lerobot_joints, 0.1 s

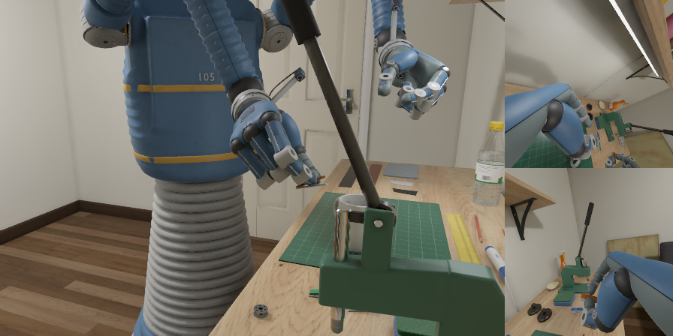R joints 118 -11 23 99 41 60 20, 834 -34 155, 64 32 -70, 64 -72 26, 1, tips 29 54 176, 33 91 179, 11 72 102, -19 69 91. L joints 142 21 -4 120 -51 39 101, 725 242 296, 36 -87 -33, -81 -47 35, 11, tips 27 -49 198, 29 -101 199, 11 -70 120, -18 -65 106. Torso joints 341. Camera 1374 -383 344, -89 39 -24, 40 91 0
{"right_j1.pos": 118.1, "right_j2.pos": -10.6, "right_j3.pos": 23.3, "right_j4.pos": 99.2, "right_j5.pos": 41.1, "right_j6.pos": 60.1, "right_j7.pos": 20.3, "right_grip.pos": 1, "right_thumb_x.pos": 29.3, "right_thumb_y.pos": 54.4, "right_thumb_z.pos": 175.6, "right_index_x.pos": 32.9, "right_index_y.pos": 91.0, "right_index_z.pos": 178.8, "right_middle_x.pos": 10.9, "right_middle_y.pos": 71.9, "right_middle_z.pos": 102.1, "right_ring_x.pos": -19.0, "right_ring_y.pos": 68.6, "right_ring_z.pos": 90.6, "left_j1.pos": 141.8, "left_j2.pos": 21.5, "left_j3.pos": -4.4, "left_j4.pos": 120.4, "left_j5.pos": -50.8, "left_j6.pos": 39.3, "left_j7.pos": 100.7, "left_grip.pos": 7, "left_thumb_x.pos": 26.6, "left_thumb_y.pos": -48.8, "left_thumb_z.pos": 197.7, "left_index_x.pos": 28.8, "left_index_y.pos": -100.6, "left_index_z.pos": 199.4, "left_middle_x.pos": 10.9, "left_middle_y.pos": -70.3, "left_middle_z.pos": 119.6, "left_ring_x.pos": -18.3, "left_ring_y.pos": -64.7, "left_ring_z.pos": 106.3, "t1.pos": 341.4}

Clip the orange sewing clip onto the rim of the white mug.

{"right_j1.pos": 117.8, "right_j2.pos": -10.9, "right_j3.pos": 23.9, "right_j4.pos": 104.3, "right_j5.pos": 28.3, "right_j6.pos": 72.0, "right_j7.pos": 27.2, "right_grip.pos": 0, "right_thumb_x.pos": 30.2, "right_thumb_y.pos": 60.0, "right_thumb_z.pos": 173.7, "right_index_x.pos": 33.7, "right_index_y.pos": 86.8, "right_index_z.pos": 177.1, "right_middle_x.pos": 10.8, "right_middle_y.pos": 71.9, "right_middle_z.pos": 102.0, "right_ring_x.pos": -19.0, "right_ring_y.pos": 68.7, "right_ring_z.pos": 90.5, "left_j1.pos": 137.6, "left_j2.pos": 25.0, "left_j3.pos": 5.8, "left_j4.pos": 112.5, "left_j5.pos": -62.4, "left_j6.pos": 26.5, "left_j7.pos": 116.8, "left_grip.pos": 7, "left_thumb_x.pos": 26.6, "left_thumb_y.pos": -49.3, "left_thumb_z.pos": 197.8, "left_index_x.pos": 28.7, "left_index_y.pos": -101.1, "left_index_z.pos": 199.5, "left_middle_x.pos": 10.8, "left_middle_y.pos": -70.1, "left_middle_z.pos": 119.1, "left_ring_x.pos": -18.3, "left_ring_y.pos": -64.6, "left_ring_z.pos": 105.8, "t1.pos": 340.8}
